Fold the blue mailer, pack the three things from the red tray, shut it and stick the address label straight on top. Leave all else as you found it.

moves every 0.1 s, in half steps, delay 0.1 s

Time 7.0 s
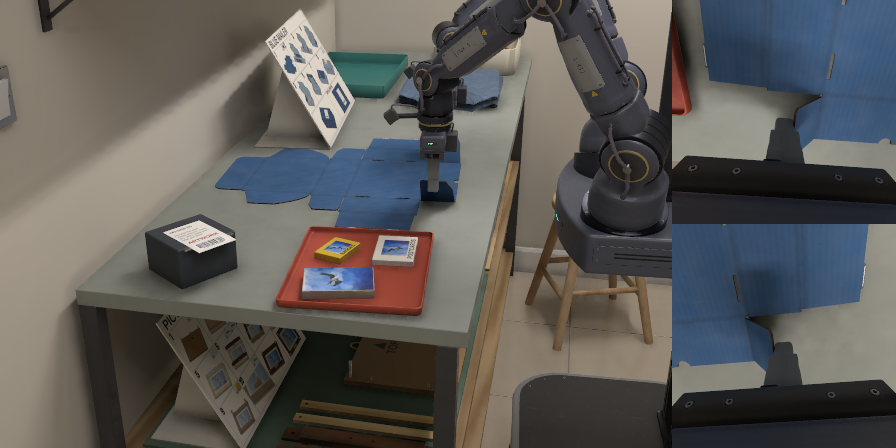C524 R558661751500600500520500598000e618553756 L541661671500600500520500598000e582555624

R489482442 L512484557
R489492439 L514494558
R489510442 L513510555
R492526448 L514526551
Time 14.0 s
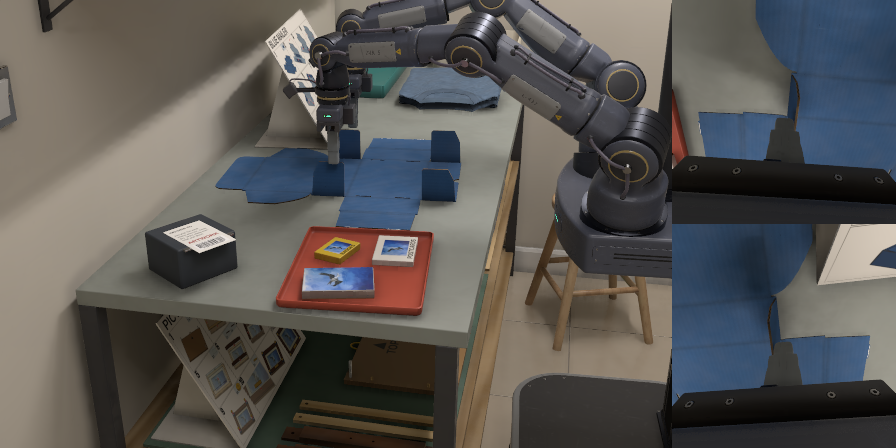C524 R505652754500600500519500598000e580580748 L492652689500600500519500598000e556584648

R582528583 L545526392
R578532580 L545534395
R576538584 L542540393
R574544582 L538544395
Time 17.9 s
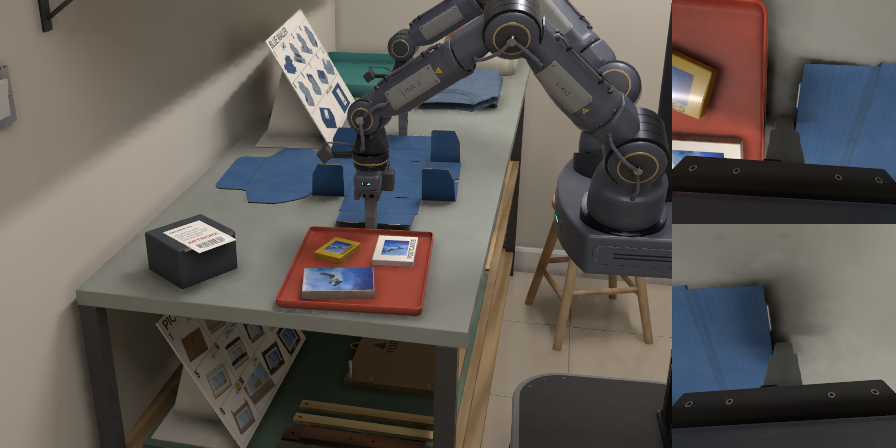C524 R536673788500600500519500598000e599571768 L508673647500600500519500598000e566569618

R499472484 L504472512
R496462481 L505462518
R495462475 L506460523e510490500
R494462467 L508462530
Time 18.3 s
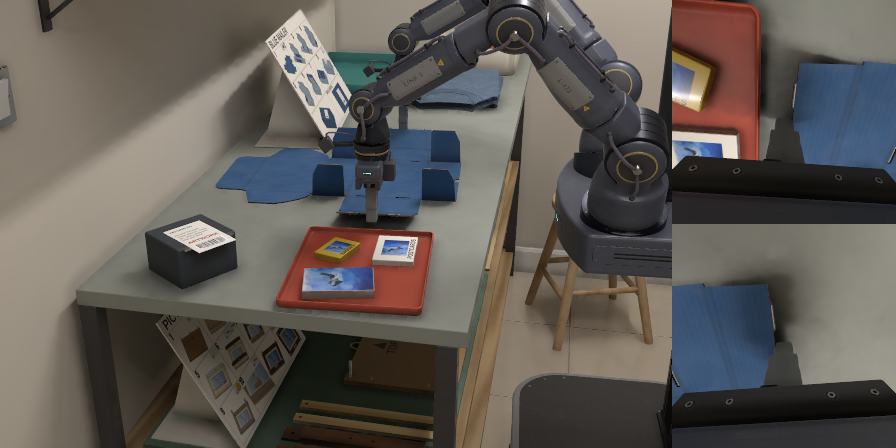C524 R535668785500600501519499598000e600569766 L509668649500600500519500598000e567567619

R494464459 L510464536
R491468453 L511468544
R490476447 L513474552
R489484442 L514482558
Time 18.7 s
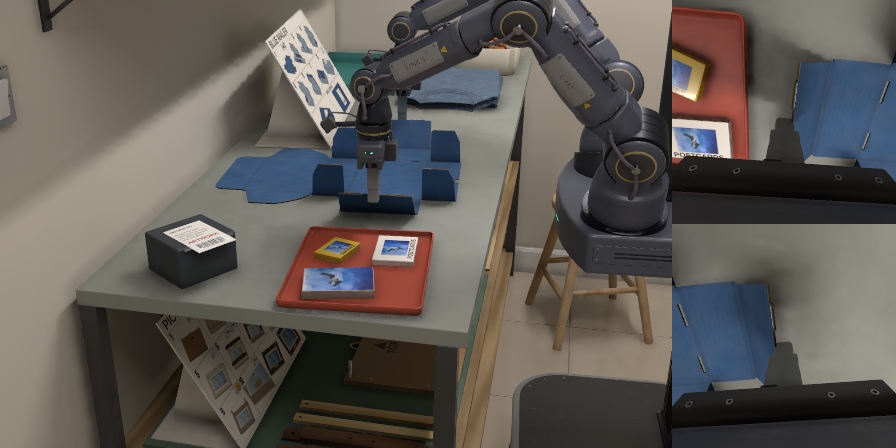C524 R534660779500600501519499598000e602565763 L510660656499600500519501598000e570565620

R492486448 L511486551
R496468463 L508468534
R499452480 L506452519
R496452473 L507452525
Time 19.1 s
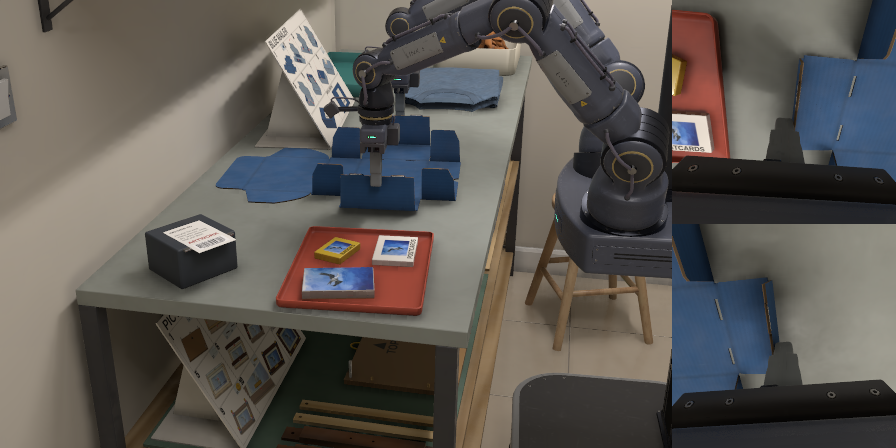C524 R532655770500600500519500598000e602563759 L512655665500600500519500598000e571564625

R495460458 L511462541
R492470441 L512470557
R489476432 L514476568
R488488426e486502481 L515488573
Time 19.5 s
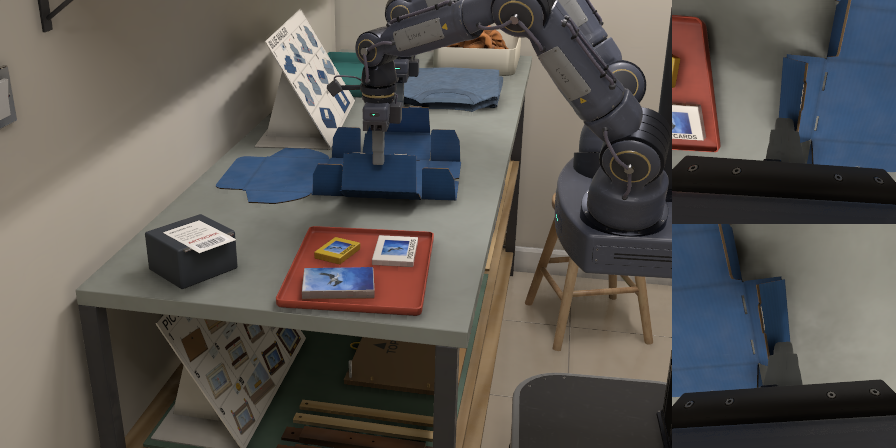C524 R530647760499600500519500598000e604560755 L514647674500600500519500598000e572562628

R488500426 L517502575
R489514432 L515514566
R490520440 L514520558
R493524454 L511522544
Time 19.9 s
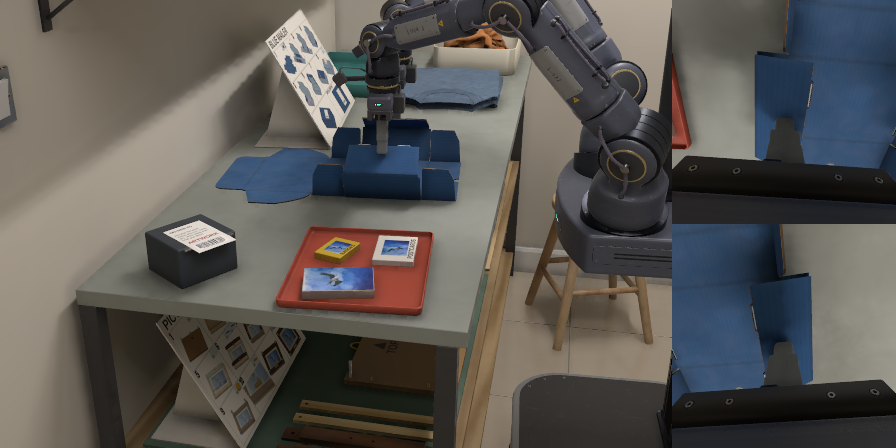C524 R528648745500600500519500598000e601560750 L516648689500600500519500598000e571564637

R495520465 L508520534
R498512482 L505514518
R500504493
L503500499
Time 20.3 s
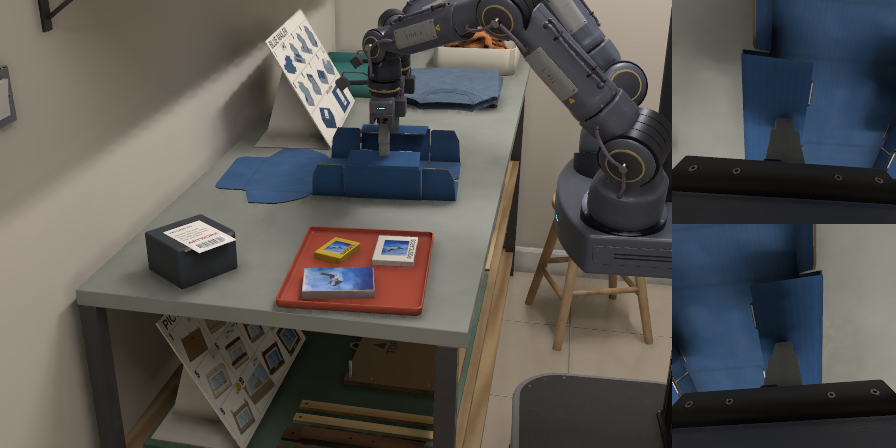C524 R526652739500600500519500598000e598562747 L518652696500600500519500598000e569566642

hold
R502496501 L502496497500500500540
R504480512 L500480486500500500540
R507462522 L498462474500500500540
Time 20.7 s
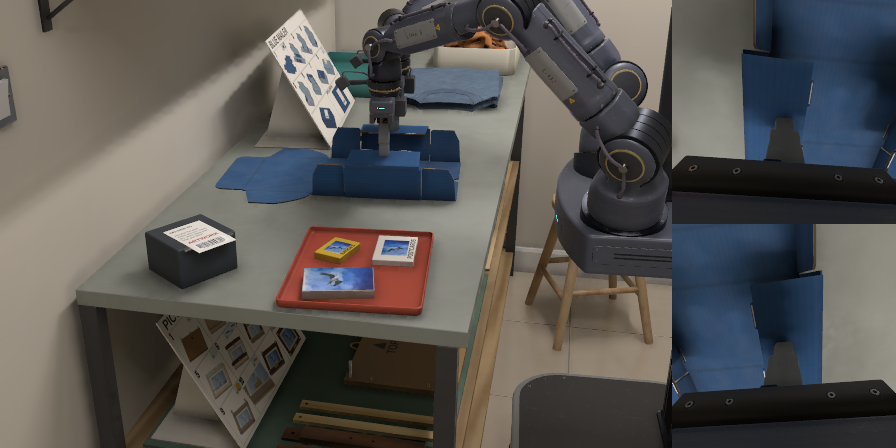C524 R526651739500600500519500598000e598562747 L518651695500600500519500598000e569566642

R506450523 L498450474500500500540
R506450519 L499450480500500500540
R505448518 L497448483500500500540
R512452511 L496452485500504500540
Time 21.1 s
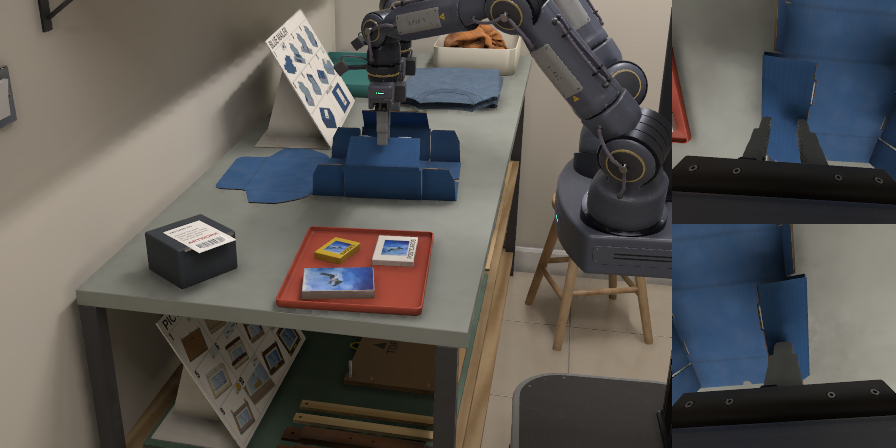C524 R527641744500600500519500598000e602559749 L517641690500600500519500598038e572563638

R549468492502500511500 L488468489500524500540
R590488475505500521500 L480486494500548500540
R610496459506500526500 L477494499499560502536
R607500447505500528500 L476496500499562502500
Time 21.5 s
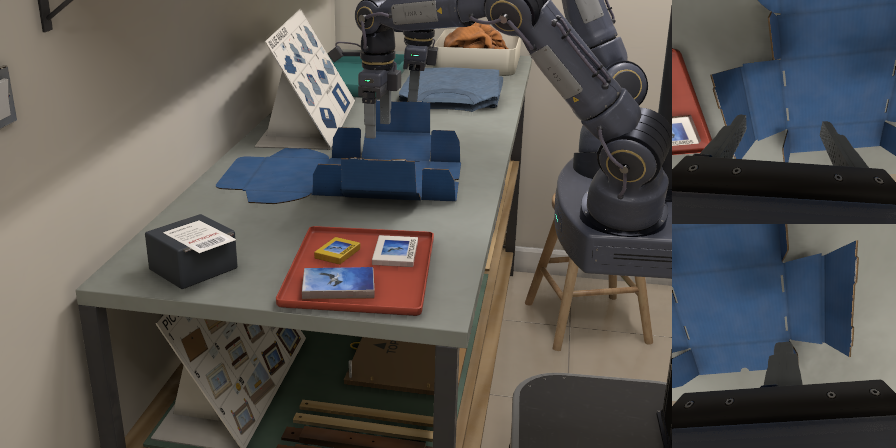C524 R540636742490599502519500598000e616552750 L513636689500600500542500591095e572563637

R584508424503500524500 L473502501500560500500
R559516403504500519500 L471504500500558500500
R542520388505500518500 L468510500500560500500
R533522384504500519500 L467514502500560500500
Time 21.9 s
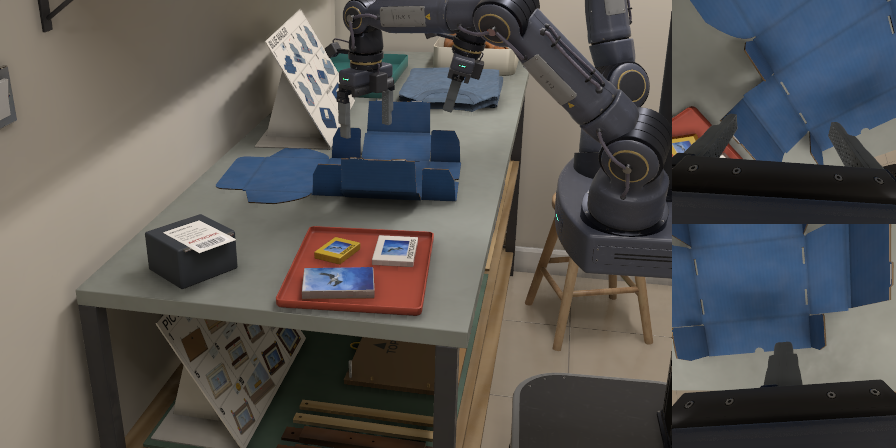C524 R556638724472596506519500598000e636547750 L507636689500600500577500564110e567568637

R531522381502500518500 L466520503502560501500
R530522382503500517500 L465526505502560501500
R525528382503500517500 L461532507499562502500
R512538390501500516500 L461536507499560502500
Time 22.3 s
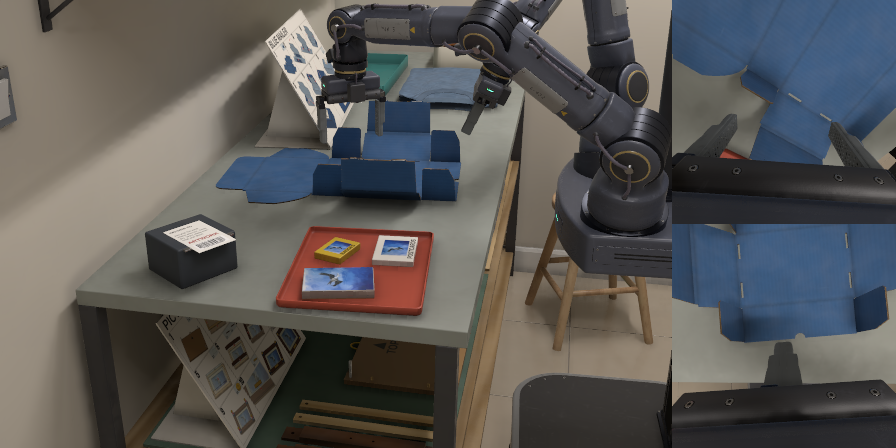C524 R562643699459591509519499598000e632545742 L499641690500600500597500525110e561575640

R491558399500500510500 L461538507499560502500
R473570419 L464532507502556501500
R480550452 L478520504502536501500
L493506500
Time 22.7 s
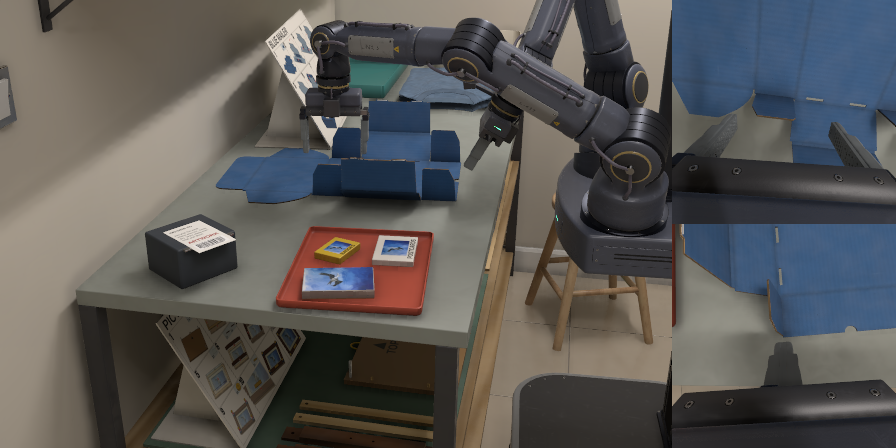C524 R559656680454588510519499598000e619548721 L491649692500600501599500483110e554586644

R502498501 L503496502499502502500
R501498503499500502500
hold
L501500498
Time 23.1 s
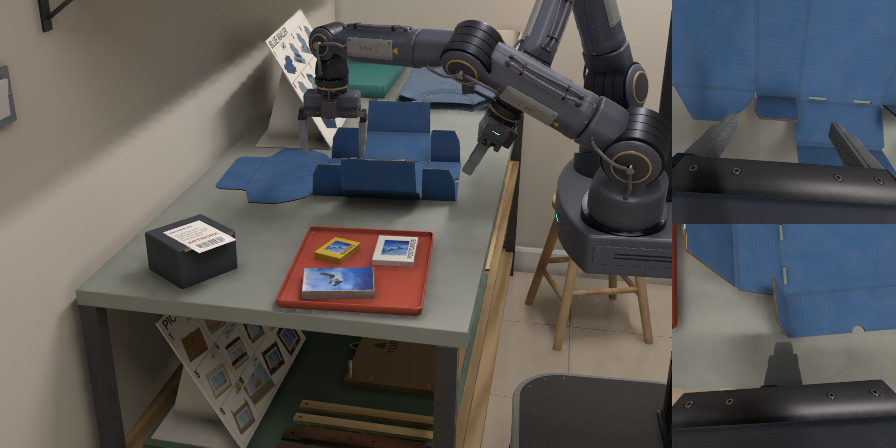C524 R559656679454588509519500598000e618549718 L491649692500600500598500481110e554587645

hold
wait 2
R503498502
hold
hold
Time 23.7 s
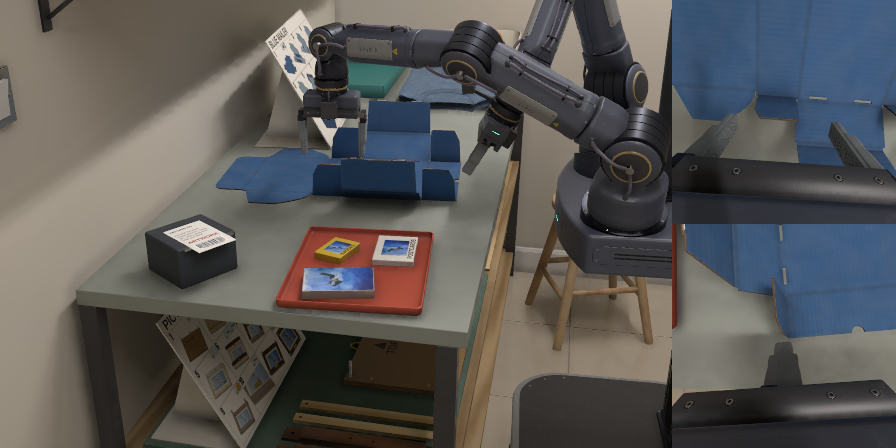C524 R559656679454588509519500598000e618549718 L491649692500600500598500481110e554587645

hold
R499506502 L503508499
R499514502 L504516501500498500500
R501522503 L503524499
R502524501 L503528499
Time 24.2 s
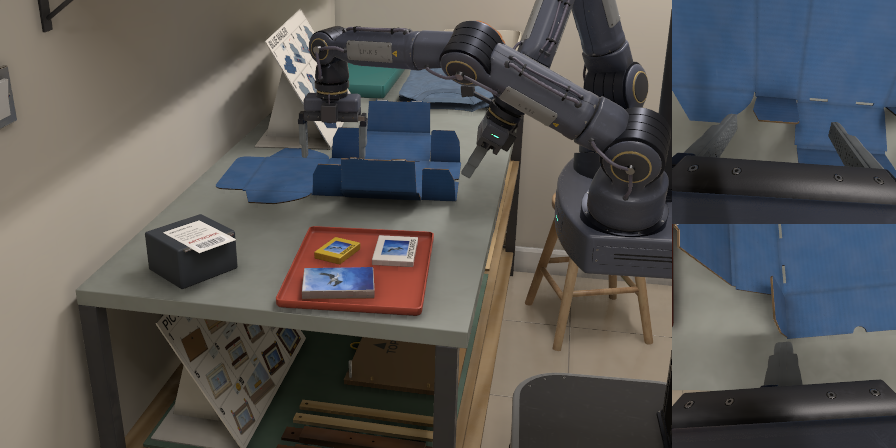C524 R558659679454588509519500598000e617549717 L491651692500600500598500482110e554587645

R502528501 L502532501
R502530501 L503534502e490516493
R496530502 L504536501
R492526502 L508532498
